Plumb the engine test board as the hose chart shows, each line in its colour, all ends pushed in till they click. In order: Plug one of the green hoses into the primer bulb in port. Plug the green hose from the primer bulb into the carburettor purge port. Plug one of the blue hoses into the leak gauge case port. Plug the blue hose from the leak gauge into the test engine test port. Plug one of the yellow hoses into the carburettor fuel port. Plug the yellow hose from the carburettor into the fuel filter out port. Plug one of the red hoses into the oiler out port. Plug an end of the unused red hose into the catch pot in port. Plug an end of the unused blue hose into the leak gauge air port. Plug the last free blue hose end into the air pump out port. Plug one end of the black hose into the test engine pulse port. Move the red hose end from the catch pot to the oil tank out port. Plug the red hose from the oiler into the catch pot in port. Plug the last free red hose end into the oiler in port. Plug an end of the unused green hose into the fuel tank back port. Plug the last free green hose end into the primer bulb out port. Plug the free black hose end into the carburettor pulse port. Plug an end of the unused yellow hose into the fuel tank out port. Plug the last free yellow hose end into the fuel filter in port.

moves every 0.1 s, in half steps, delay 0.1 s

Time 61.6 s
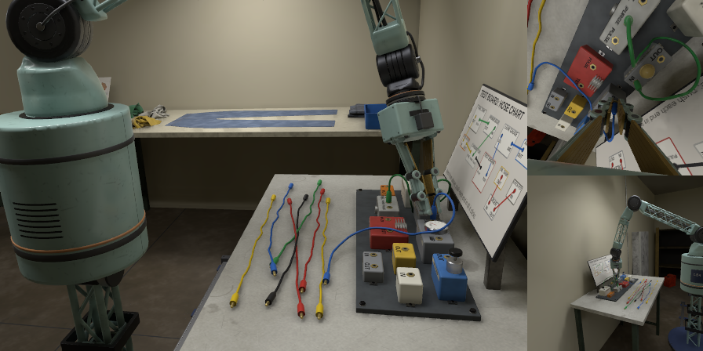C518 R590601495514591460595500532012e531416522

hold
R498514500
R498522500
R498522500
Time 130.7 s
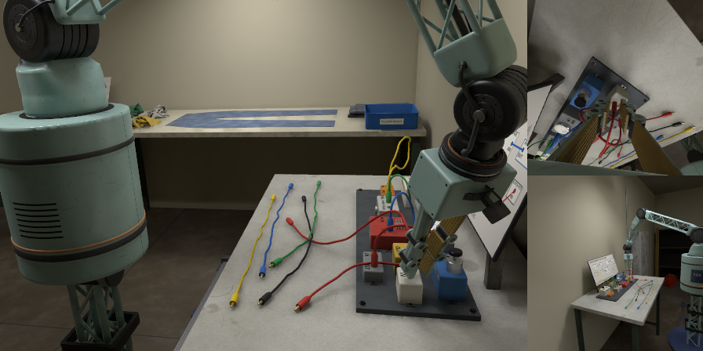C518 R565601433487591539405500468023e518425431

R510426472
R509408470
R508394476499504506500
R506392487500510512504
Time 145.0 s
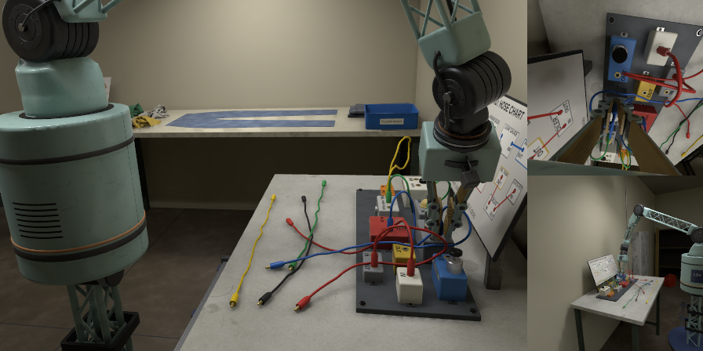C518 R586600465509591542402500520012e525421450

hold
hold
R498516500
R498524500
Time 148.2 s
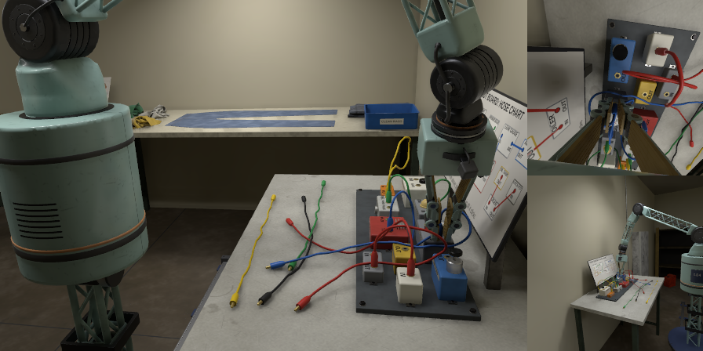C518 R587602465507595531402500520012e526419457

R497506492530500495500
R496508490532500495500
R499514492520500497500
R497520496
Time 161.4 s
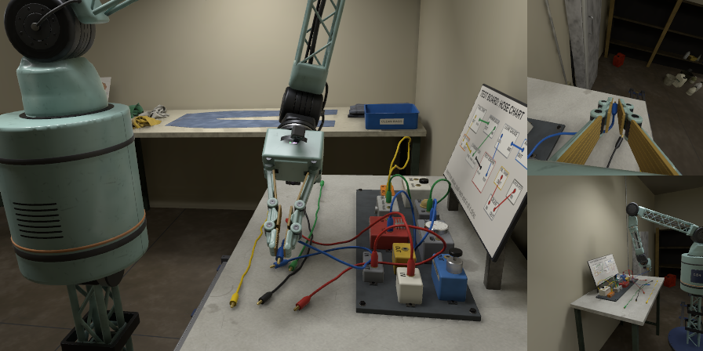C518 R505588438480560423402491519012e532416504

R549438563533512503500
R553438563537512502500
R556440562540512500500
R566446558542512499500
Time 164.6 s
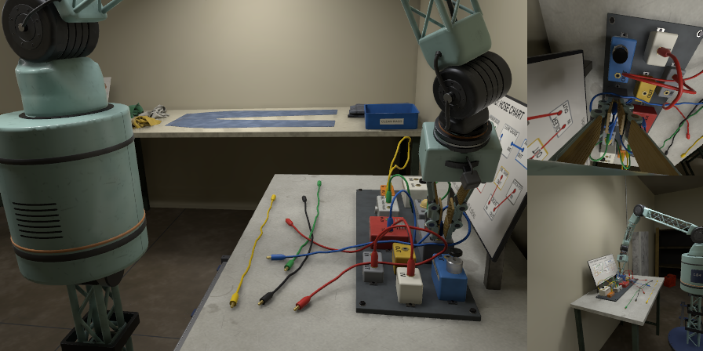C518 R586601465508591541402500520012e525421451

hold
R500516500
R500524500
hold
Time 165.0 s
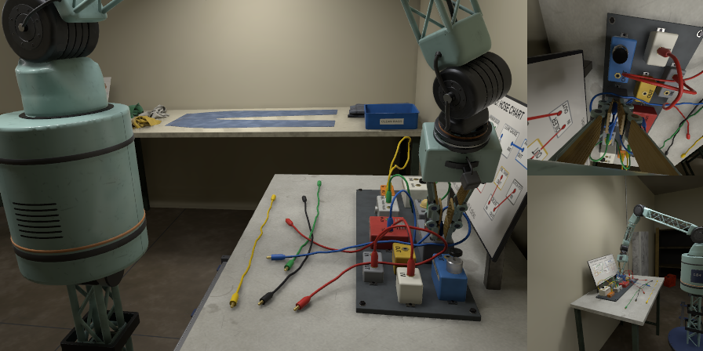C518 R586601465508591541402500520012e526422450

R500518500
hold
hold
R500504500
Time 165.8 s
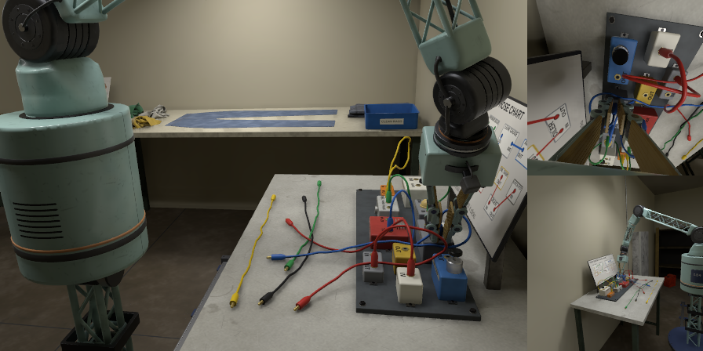C518 R587603464508591541402500520021e526422451

R498498500
R497492496
R499482492
R497464484
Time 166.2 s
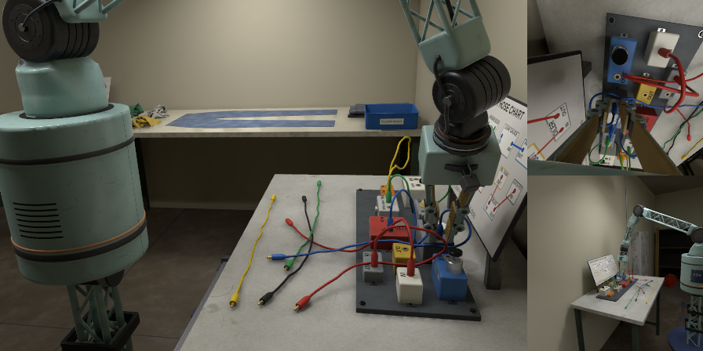C518 R586601464508591541402500520023e525421450

R496446476
R493424469
R490410465500500502500
R487396470499504504500
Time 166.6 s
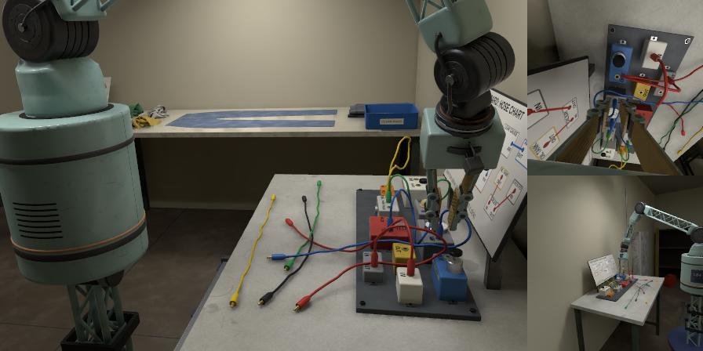C518 R585589459509591540402501520023e518410449

R482394479496508511504
R473410496489516518500
R465434512486520525514
R453464524482524527500
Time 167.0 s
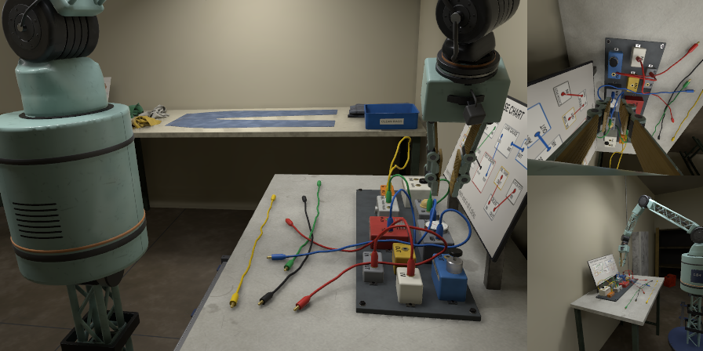C518 R581569456506593535404495529028e509395454

R443486523482524529512
R439502526482524529500
R439510524482524529507
R441514526482524529500
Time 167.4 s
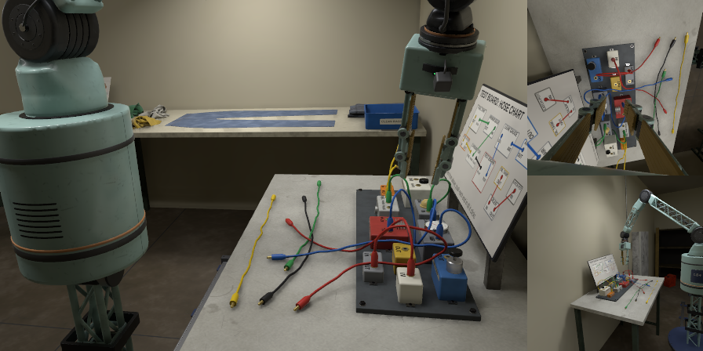C518 R569567460494597524413483547049e508389463

R439518524480524529500
R439520524480524529500
R439520524480524529500
R439520524482524529500
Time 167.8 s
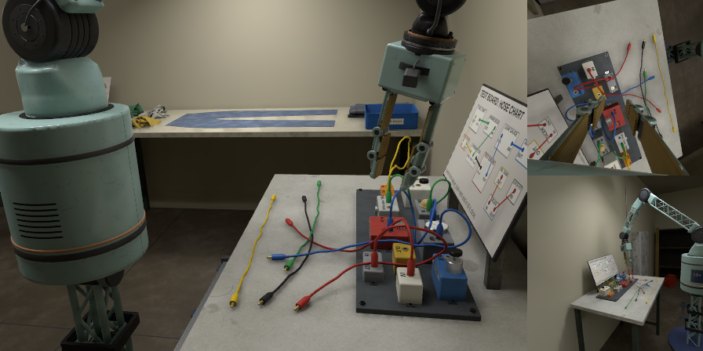C518 R557570465480597515427475564052e511390471

R441520524482524529500
R441522524482524529500
R439522524480524527500
R439522522482526527500
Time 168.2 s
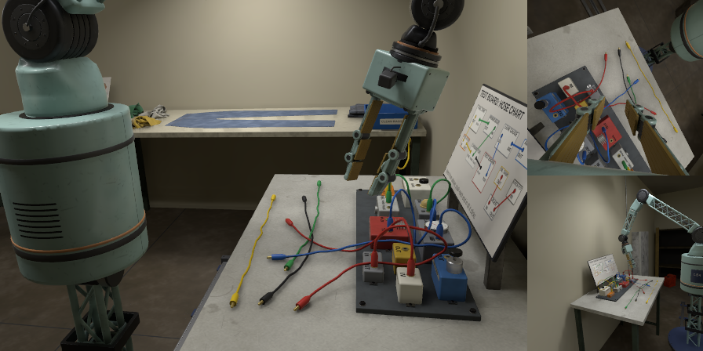C518 R545574470465593508445472579052e516394477

R441520522482526527500
R441522522482524529500
R441522524482524529500
R439522524482524527500
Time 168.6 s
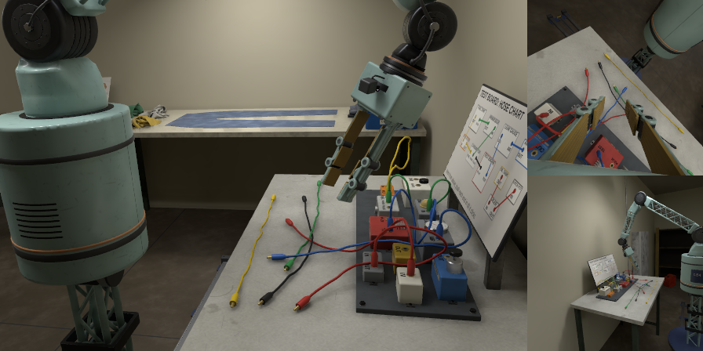C518 R533578474449586504465475590052e522402480

R438522520484526527500
R440524520484526527500
R442530519484526527500
R446536519484524527500
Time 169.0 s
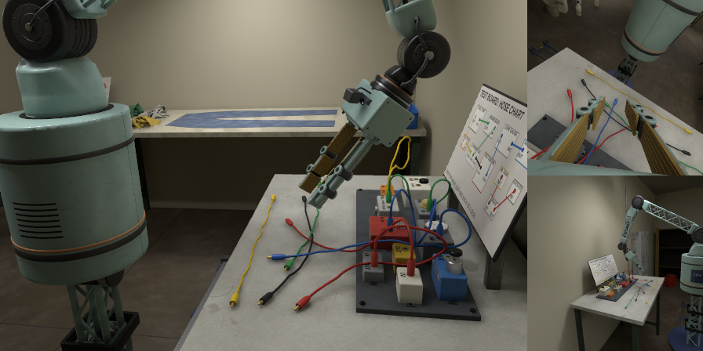C518 R520583478436576505487482598052e528412482

R450542516484524527500
R456548515484524527500
R459554513486524525500
R465560512489520518500
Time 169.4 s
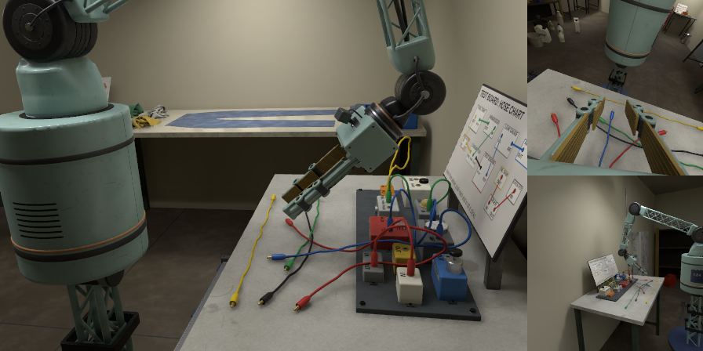C518 R510592482424564509506494600052e537428480

R471564509492514511500
R477560508495508507500
R483554505
R490540502
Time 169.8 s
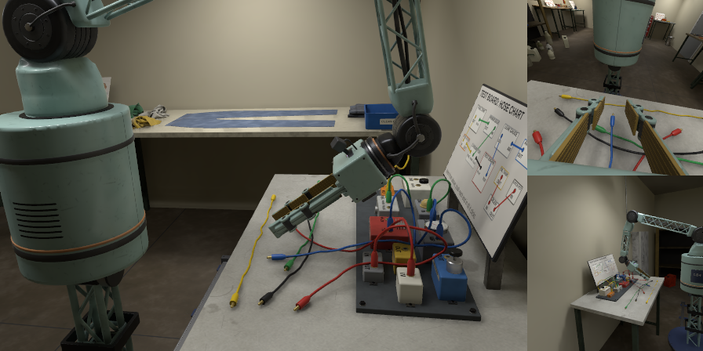C518 R504604484419557512515500599052e542443478

R494526501
R498512500
hold
hold
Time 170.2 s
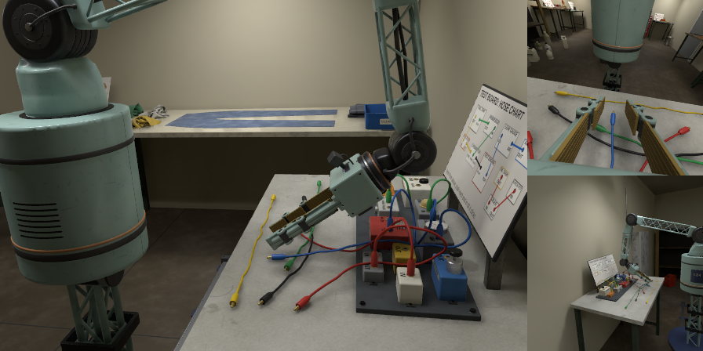C518 R503609484419558513515500599052e543446478

R500500500
hold
hold
R508502501500500500462
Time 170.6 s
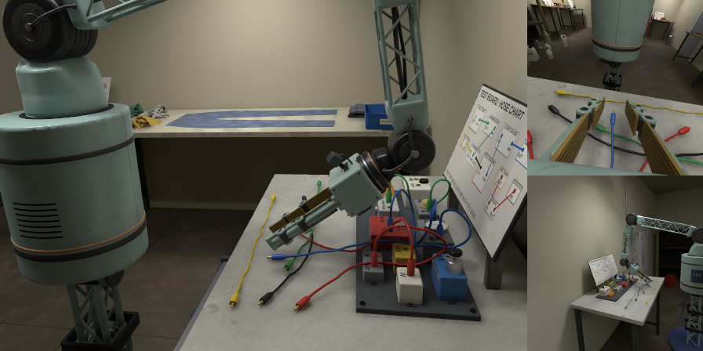C518 R503609484420558513515500599052e543445478

R518504499500502500500
R536508498500504500500
R550510496500508500500
R564514496500510502500
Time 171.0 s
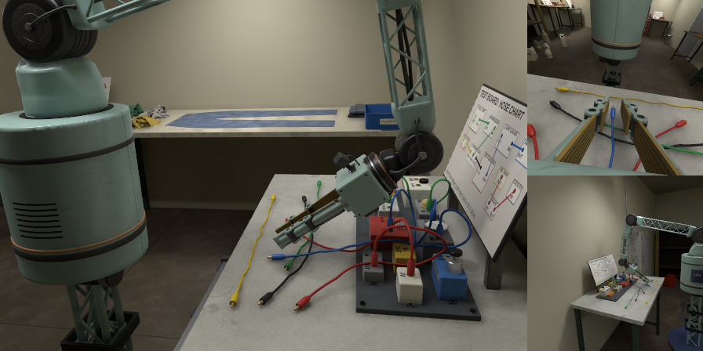C518 R510610484420558515518500598015e543448477

R570518495500510502500
R564524496500508500500
R548528496502508500500
R528530498
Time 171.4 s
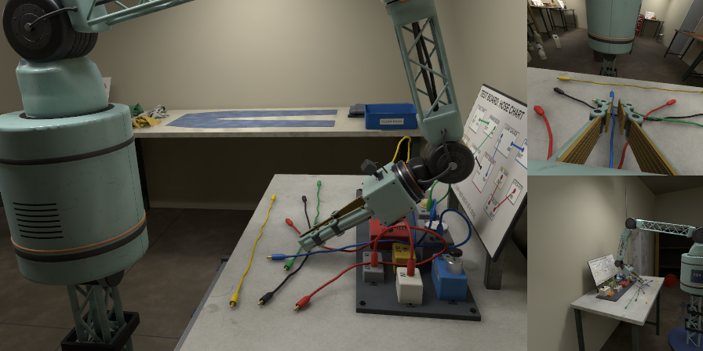C518 R523614483420557519524500597014e545457475

R512530498
R502522502
R500516500
R500510500
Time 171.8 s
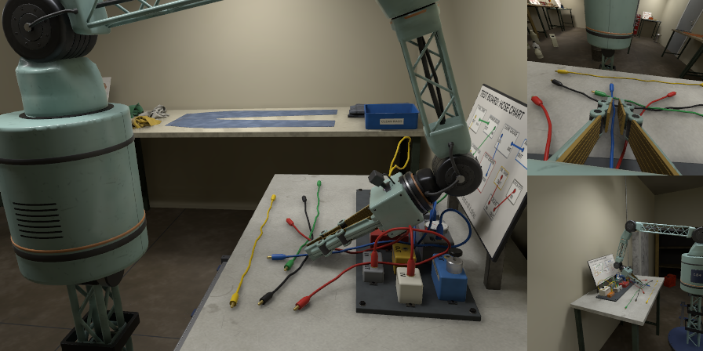C518 R524619483420557520525500597014e546463474

hold
hold
R500500500500500498486
hold
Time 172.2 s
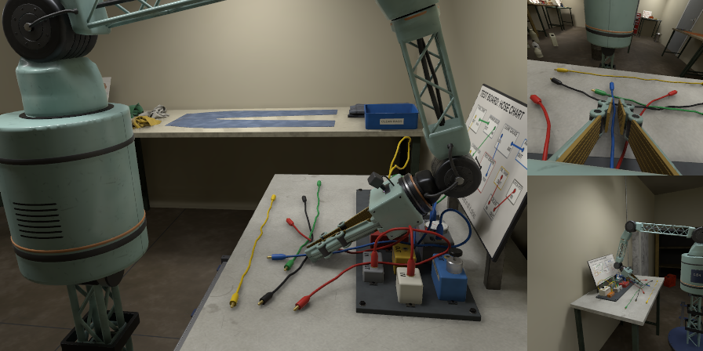C518 R524620483421558520525500597014e546462474

R500500500500500500500
hold
hold
hold
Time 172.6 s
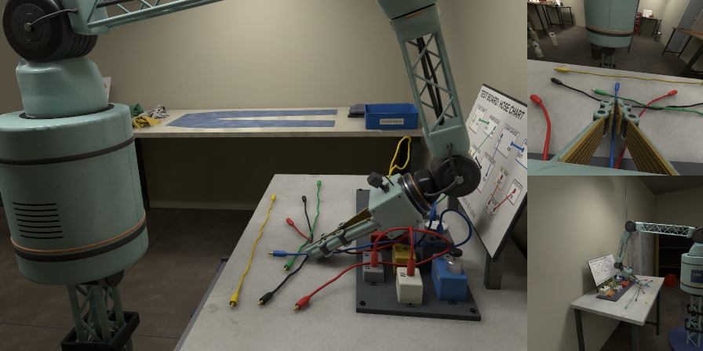C518 R524620483421558520525500597003e546462474

hold
hold
R500492500
R502482500
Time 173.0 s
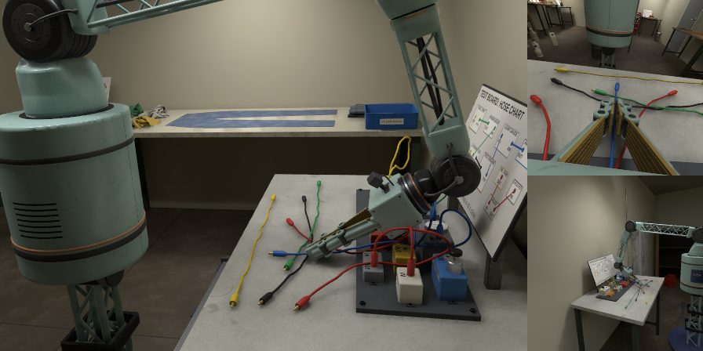C518 R524620483421558520525500597003e546462474

R505466505
R508464511
R513490516
R513522516
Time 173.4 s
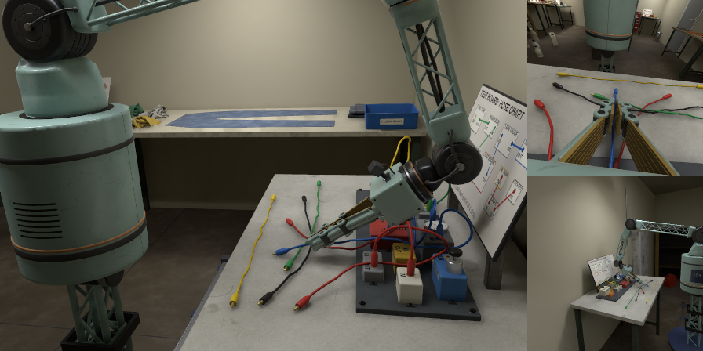C518 R526614484422559520525500597003e545456476

R508536511
R503526504500502502512
R498514500
hold
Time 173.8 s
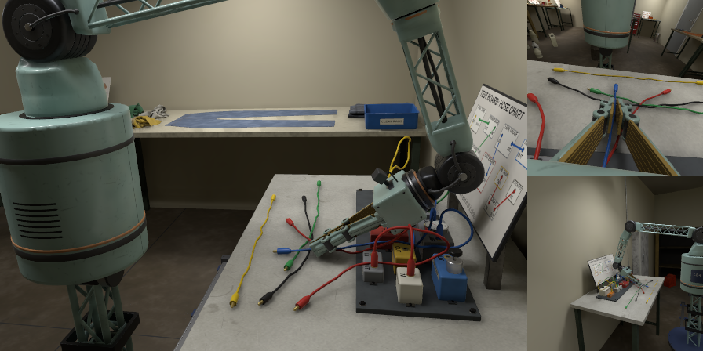C518 R527619486421557521525500597015e547463476

hold
R498498498500498500503
R500490498
R498480500500496500533
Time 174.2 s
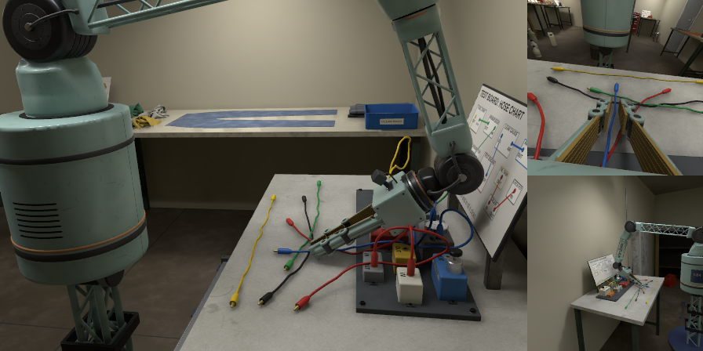C518 R527619486421557521525499597019e546462476

R490462502498494502500
R478452501498490502500
R450462502501488504500
R426478504501488504500
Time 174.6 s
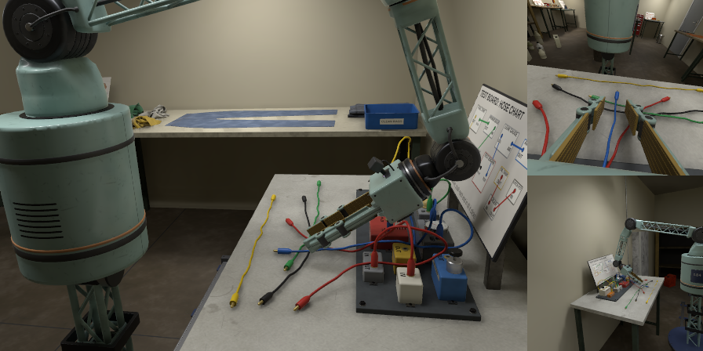C518 R522611486419557517520500598052e545454479

R420492505501488504500
R432492505501490504500
R452494504501492504500
R472498500
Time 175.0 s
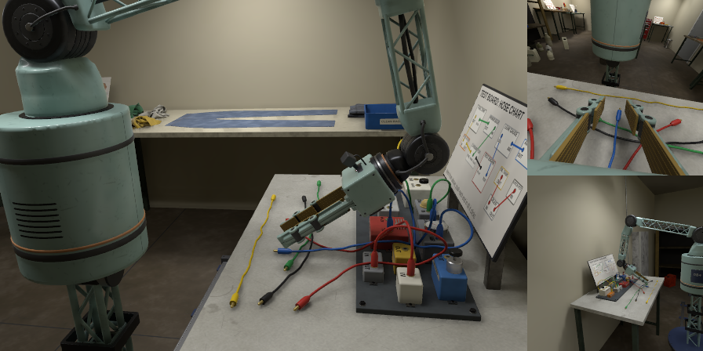C518 R507609487417555512514500599052e544449482

R488500500
hold
R498500500
hold
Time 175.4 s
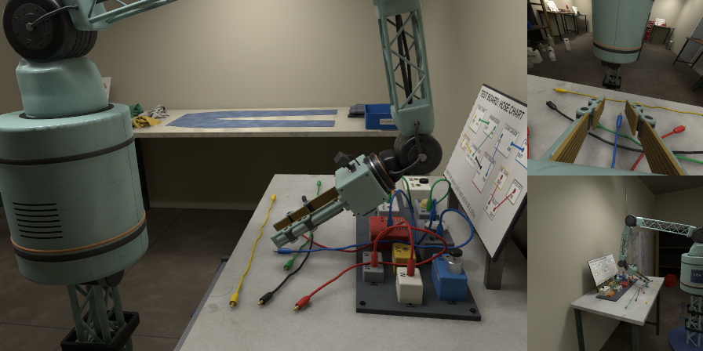C518 R506609487417555511513500599052e544449482

hold
hold
R502504502500502500470
R505508505500504500500
R508514511500510500500
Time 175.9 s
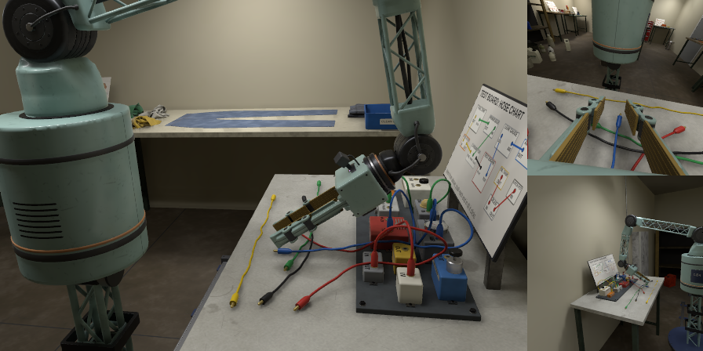C518 R506610487417555512514500599052e544450482

R510520515500516500500
R510526513500518498500
R510530511500518498500
R506528509
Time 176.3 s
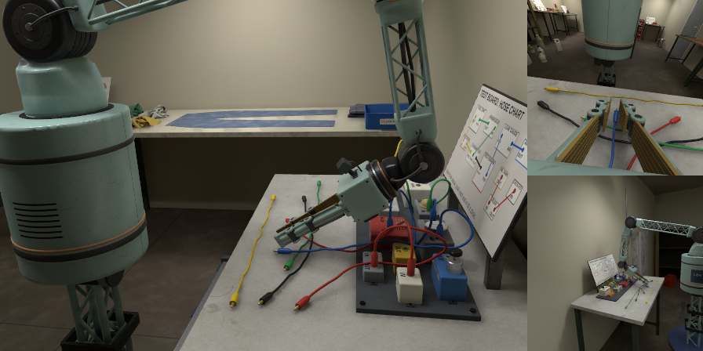C518 R508614490419555519523500597022e545455478

R503528504
R500522502
R500516500
R500508500
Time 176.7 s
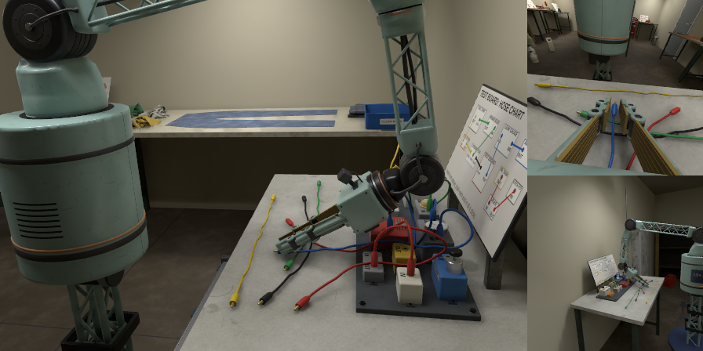C518 R508619491419555522526500596022e546459477

hold
hold
R500500500500500500478
hold
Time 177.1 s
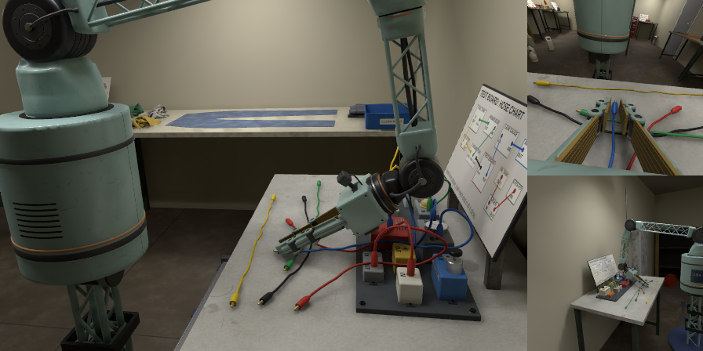C518 R508620491420555522527500596022e546459477

hold
hold
hold
hold
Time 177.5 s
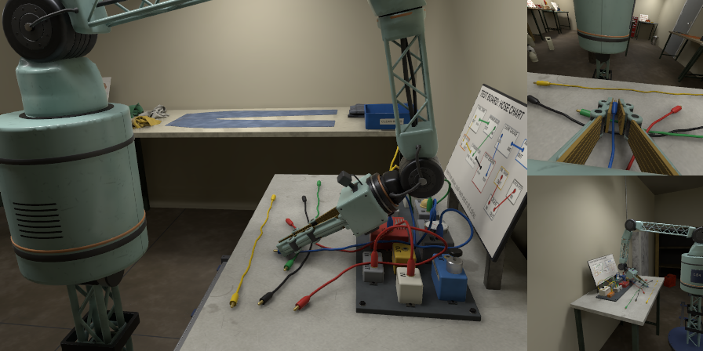C518 R509620491420555522527500596012e546459477

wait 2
R500490500
R500478500
R500456500498502498500
R500438500495504495500
R498422500490508489500
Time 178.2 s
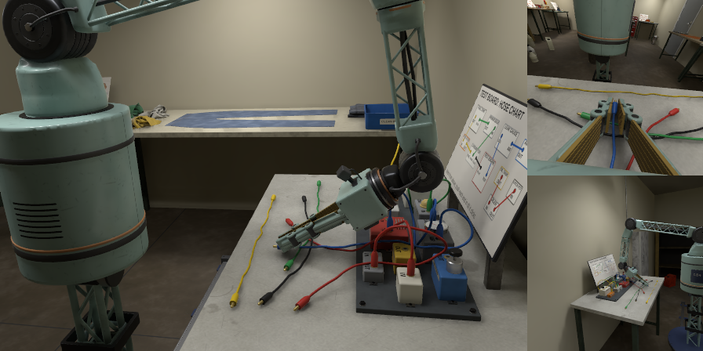C518 R509614491420556522528501596012e544450477

R496412501484512486500
R498408500481516485500
R498410500479516483500
R506412497479516481500
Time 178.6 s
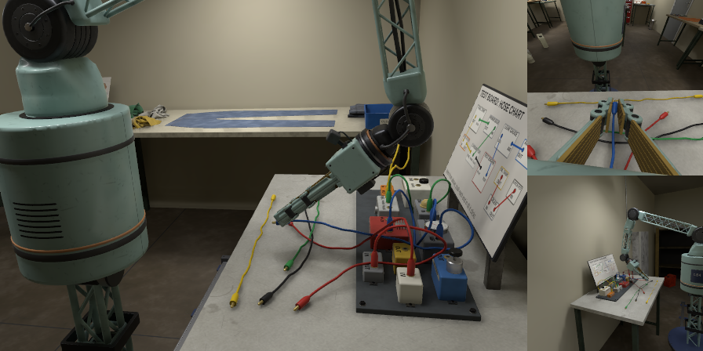C518 R508596491430568522537508593012e533422478

R517410493477518481500
R536414482474518480500
R554430473473518480500
R568450467474518480500
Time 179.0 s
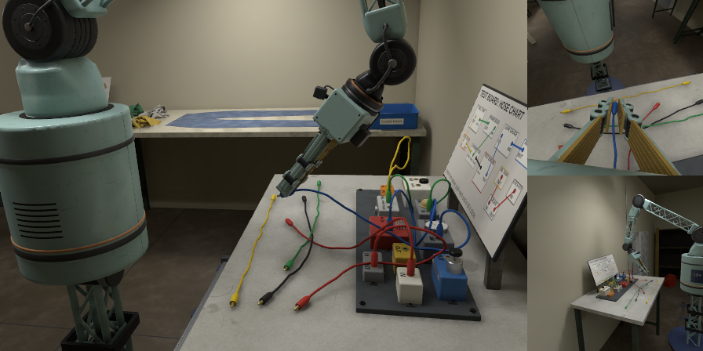C518 R512578488444581517551517584012e519397481

R579468461474520478500
R582478458472518476500
R582484458472518476500
R585486460472518474500
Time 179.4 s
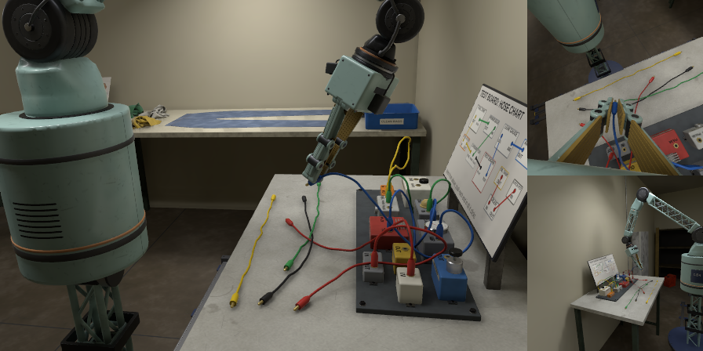C518 R528572480459591509565523572012e512388482

R585486460472518474500
R585486460470518474500
R585486460469518472500
R587486460469518472500
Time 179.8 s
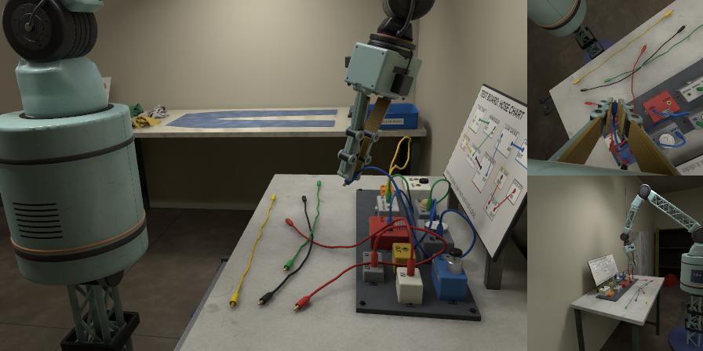C518 R546569472474596496578524558012e509384485

R587486462469518472500
R587490462470518474500
R587490460470518474500
R585496460469518472500
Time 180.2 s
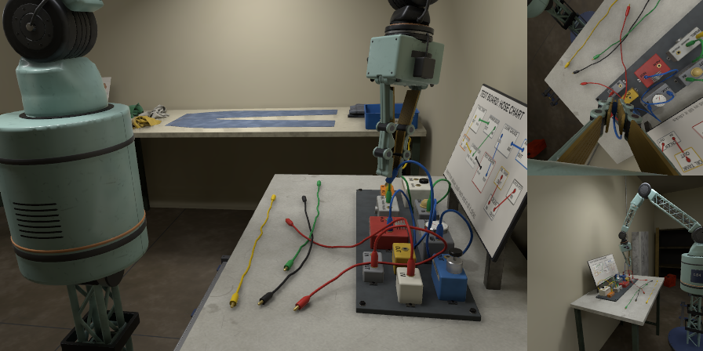C518 R563566463488597480589519541012e510385489

R585508462469518472500
R578526467470516474500
R561546474470514476500
R540562484472512476500
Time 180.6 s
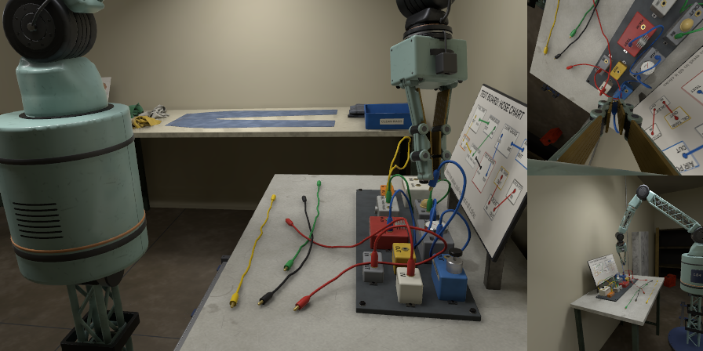C518 R579569456499593463596511526012e517393493

R521572495476510477500
R510574498481510483500
R504576501486506486500
R500572502491504491500
